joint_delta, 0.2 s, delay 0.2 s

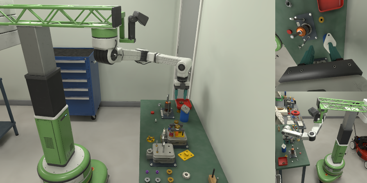R joints -70 75 91 92 -75 -90 59, 782 171 169, 0 0 -100, 99 14 0, 49. Torso joints 557. Base. Camera 694 -1088 807, -15 89 -44, 99 16 0

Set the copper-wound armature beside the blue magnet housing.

R372511510610487481519479 B500500500
